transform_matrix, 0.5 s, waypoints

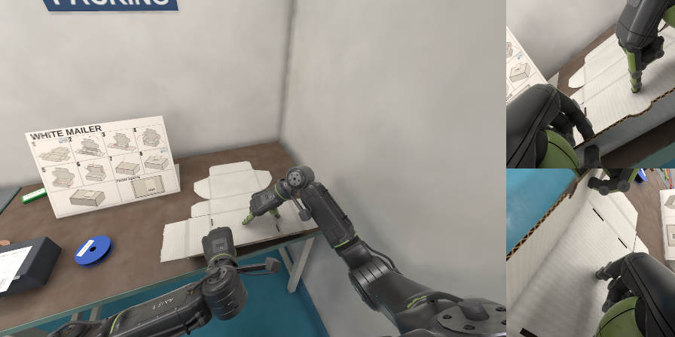R 478 -183 862, 19 -3 -98, 10 100 -2, 74, tips 15 -13 123, 14 107 123, 6 44 74, -10 40 66, -22 39 60. L 399 -46 893, 33 -3 -94, -94 4 -34, 0, tips 17 -35 106, 20 -49 107, 7 -45 63, -10 -43 56, -22 -42 51. Base. Head -18 40. Camera 99 -29 1429, 73 -24 -64, -31 -95 0
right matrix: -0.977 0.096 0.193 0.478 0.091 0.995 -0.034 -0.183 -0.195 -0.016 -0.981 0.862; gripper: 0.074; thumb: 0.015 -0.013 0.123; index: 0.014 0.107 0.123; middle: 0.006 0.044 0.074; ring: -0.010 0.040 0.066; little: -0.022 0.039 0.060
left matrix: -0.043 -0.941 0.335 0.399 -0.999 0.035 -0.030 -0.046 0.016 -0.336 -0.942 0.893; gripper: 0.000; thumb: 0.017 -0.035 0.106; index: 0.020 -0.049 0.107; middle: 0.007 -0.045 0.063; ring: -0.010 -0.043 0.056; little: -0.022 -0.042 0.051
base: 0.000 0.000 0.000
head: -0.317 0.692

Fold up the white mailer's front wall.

right matrix: -0.981 0.101 0.168 0.477 0.086 0.992 -0.093 -0.183 -0.176 -0.077 -0.981 0.844; gripper: 0.059; thumb: 0.016 -0.011 0.124; index: 0.019 0.099 0.126; ring: -0.010 0.040 0.067; little: -0.021 0.039 0.060
left matrix: -0.042 -0.943 0.329 0.399 -0.999 0.034 -0.030 -0.045 0.017 -0.330 -0.944 0.893; gripper: 0.017; thumb: 0.016 -0.019 0.108; index: 0.018 -0.071 0.108; middle: 0.007 -0.044 0.067; ring: -0.010 -0.041 0.058; little: -0.022 -0.041 0.053
